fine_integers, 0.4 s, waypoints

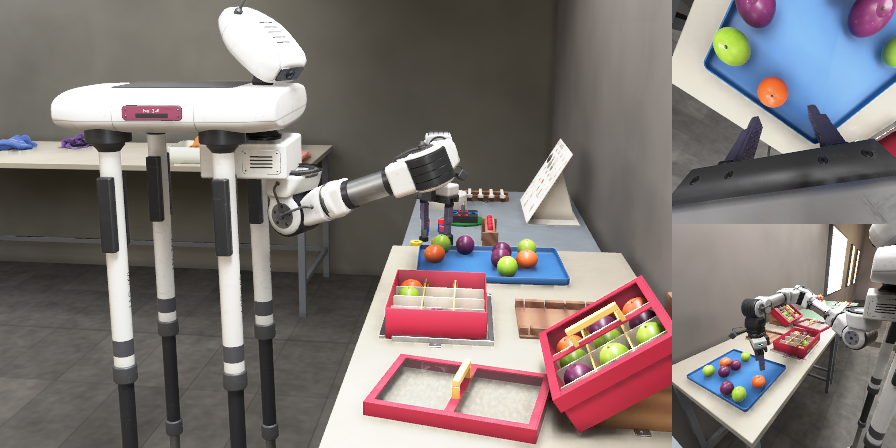R 571 250 959, 0 0 -100, 80 -60 0, 65. Base. Camera 595 -1858 1481, -13 96 -24, 99 13 -1
57096,24994,95922,28084,14033,-73,6460,0,0,0

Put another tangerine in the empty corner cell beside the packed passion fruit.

57046,27499,93160,28933,12232,-23,6460,2,-23,-1
